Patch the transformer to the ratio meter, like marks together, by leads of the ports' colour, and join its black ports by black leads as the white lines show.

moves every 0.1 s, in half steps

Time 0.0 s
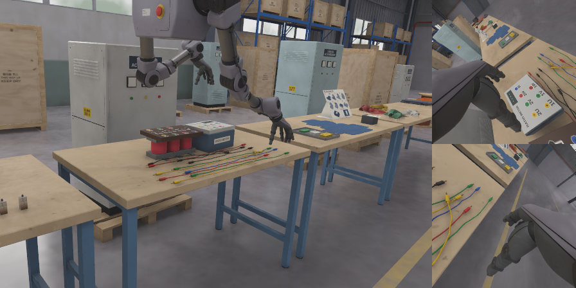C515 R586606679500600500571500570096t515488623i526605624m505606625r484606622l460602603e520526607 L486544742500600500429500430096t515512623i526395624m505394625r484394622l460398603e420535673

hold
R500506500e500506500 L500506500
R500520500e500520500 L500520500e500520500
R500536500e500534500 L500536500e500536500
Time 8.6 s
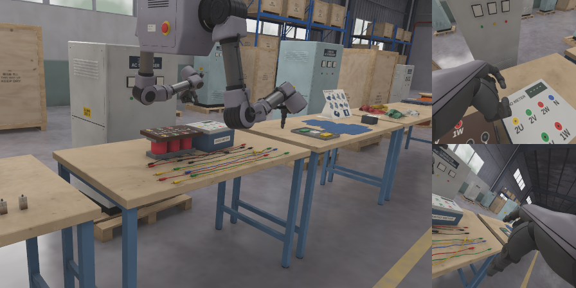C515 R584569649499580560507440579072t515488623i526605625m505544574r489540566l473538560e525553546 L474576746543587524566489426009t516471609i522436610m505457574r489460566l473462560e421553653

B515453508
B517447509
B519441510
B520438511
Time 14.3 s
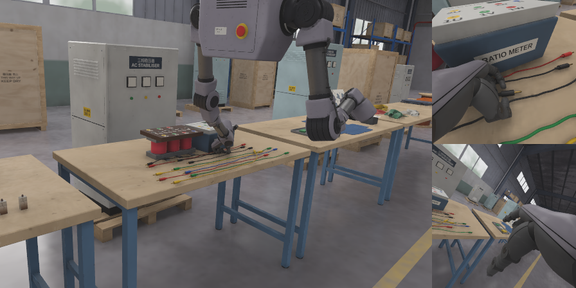C515 R640569629495580560501440580072t515488623i526605625m505544574r489540566l473538560e590553522 L522640721541587526570489429010t515472608i522436610m505457574r489460566l473462560e493552628

Lt500500501i500502500
Li499505500
Lt500501500
Li499505500
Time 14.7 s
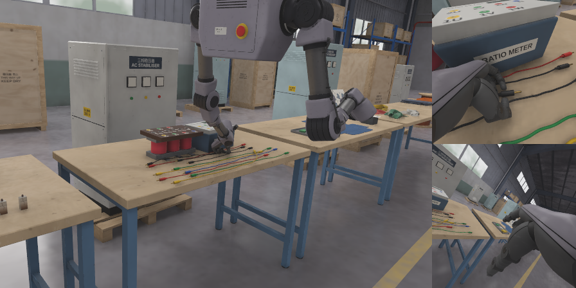C515 R640569629495580560501440580072t515488623i526605625m505544574r489540566l473538560e590553522 L522640721541587526570489429009t515472608i522440610m505457574r489460566l473462560e493552629

Li499505500
Li499505500
Li499505500
Li499505500
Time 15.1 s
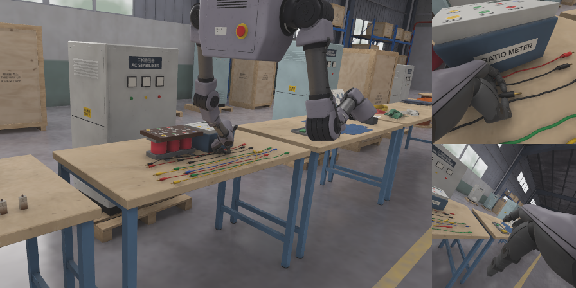C515 R640569629495580560501440580072t515488623i526605625m505544574r489540566l473538560e590553522 L522640721541587526570489429006t515472607i522445610m505457574r489460566l473462560e493552629

Li499505499
Li499505499
Lt501499501i500501499
Lt501493499i500505496m500500498r500500498l500500498
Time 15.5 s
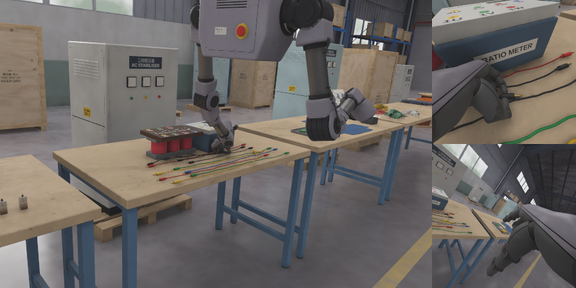C515 R640569629495580560501440580072t515488623i526605625m505544574r489540566l473538560e590553522 L522640721541587526570489429004t515472608i521449610m505457574r489460566l473462560e493552629

Lt501488497i499510493m500500497r500500497
Lt502485495i499514491m500500497l500500497
Lt502485494m500500497r500500497
L499500499t502484494i499514490m500500497r500500497l500500498
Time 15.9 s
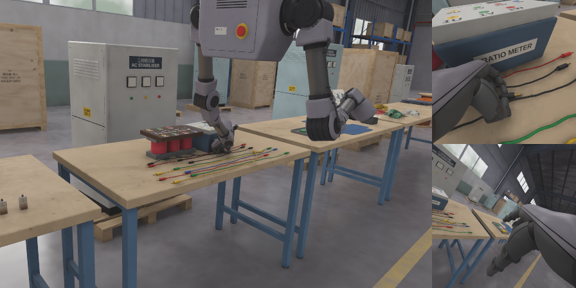C515 R640569629495580560501440580072t515488623i526605625m505544574r489540566l473538560e590553522 L522640721541587526570489429002t515471608i521450610m505456571r489460563l473462557e493552629

L499494499m500500497l500500498
L500486500i499515489m500500497r500500497l500500498
L500480500t503485494i499513490m500500497l500500498
L500484500t502490496i499510494m500500497r500499497l500499498
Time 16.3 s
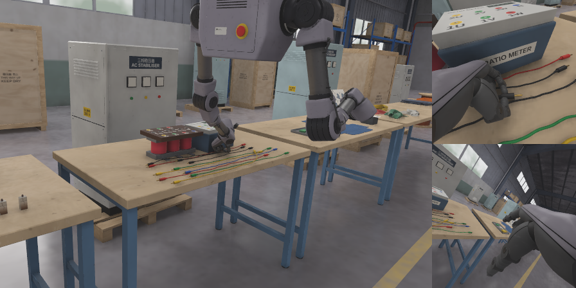C515 R640569629495580560501440580072t515488623i526605625m505544574r489540566l473538560e590553522 L522637721541587527570489429002t514470609i521450610m505456567r489460559l473462555e492552627

Lt502491497i499508495m500500497r500499497l500499498
Lm500500497l500499498
Lm500499498r500499498l500499498
L499496499
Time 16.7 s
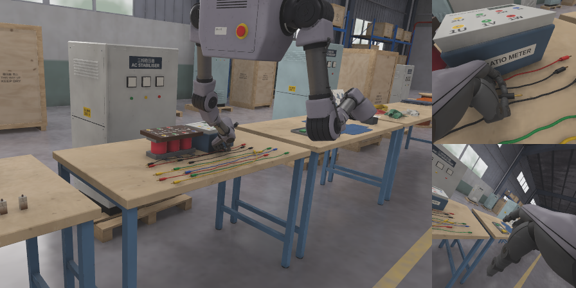C515 R640569629495580560501440580072t515488623i526605625m505544574r489540566l473538560e590553522 L522636721541587527570489430002t514470609i521450610m505456563r488459556l472461552e491552626

L496482496
L490464490
L483446480
L478434471
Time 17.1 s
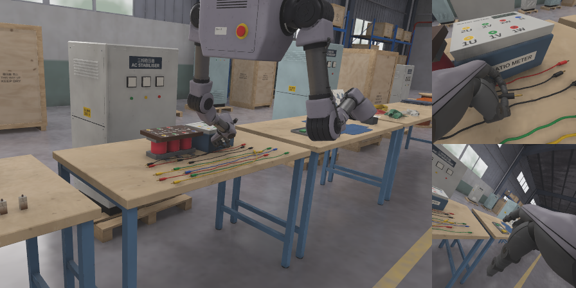C515 R640569629495580560501440580072t515488623i526605625m505544574r489540566l473538560e590553522 L520629719541587527570489430002t514470609i521450610m505455563r488458556l472460551e485554620

L469428463498502507500t502490496i499510493r500499500l500499499
L461422454496504515500t502488495i499511492
L457424447494506520500t503487494i499512491
L454426444493506524500t503486494i499513490
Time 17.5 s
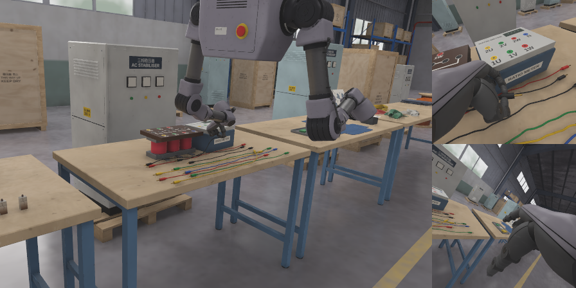C515 R640569629495580560501440580072t515488623i526605625m505544574r489540566l473538560e590553522 L513614711535591524569493428002t514470609i521450610m505455563r488457556l472459551e473554609

L450430443493508527500t504485493i499514489
L446434441491508531500t504484493i499515489
L443440438491508534500
L442444440490510535500
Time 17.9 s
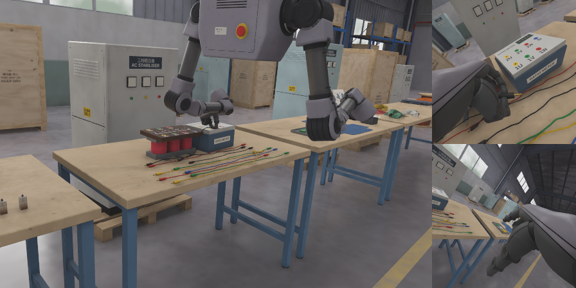C515 R640569629495580560501440580072t515488623i526605625m505544574r489540566l473538560e590553522 L500598696514598517565504424002t514470609i521450610m505455563r488457556l472459550e464552600

L439448440490510538500
L437454447488510539500
L440462452488510539500
L438468459489510541500
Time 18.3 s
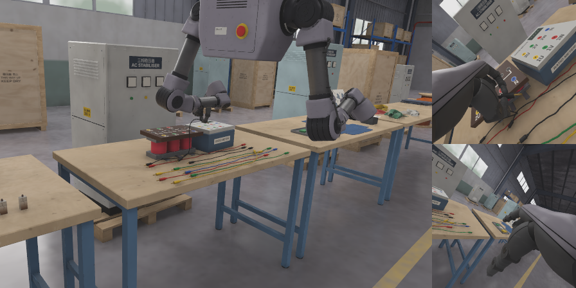C515 R640569629495580560501440580072t515488623i526605625m505544574r489540566l473538560e590553522 L487589685490599510557513419002t514470609i521450610m505455563r488457556l472459550e457549593

L438474468489510541500
L441478476488510539500
L439484486488510539500
L438490496489510541500
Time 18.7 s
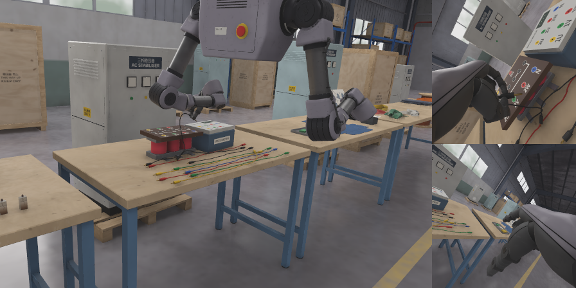C515 R640569629495580560501440580072t515488623i526605625m505544574r489540566l473538560e590553522 L471583678459591503544523413002t514469609i521450610m505455563r488457556l472459550e450545591

L435496510489510541500
L433502523488510539500
L429508538490510538500t504486494i499513490m500499499
L426516553490510535500t503491496i499510493
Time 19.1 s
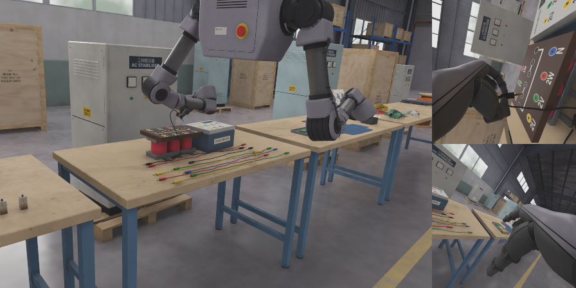C515 R640569629495580560501440580072t515488623i526605625m505544574r489540566l473538560e590553522 L455582683434575501529526408002t514470609i521450610m505455563r488457556l472459550e442541599

L430524560493508527500t503492497i500509494
L437532561495504518500t502490496i499510492
L448538553t503488495i499512491
L463540542t503487494i499513490
